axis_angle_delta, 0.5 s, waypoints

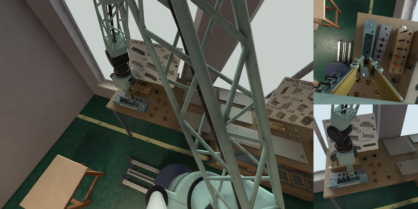R 446 570 117, 0 -1 -100, 100 1 0, 17. Base. Camera 47 234 781, 51 18 -84, 33 -94 0

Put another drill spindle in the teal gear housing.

position: 0.1 -0.2 -1.2; rotation: 0.67 -0.74 -0.10 0.5; gripper: 0.0
base: 0.0 0.0 0.0
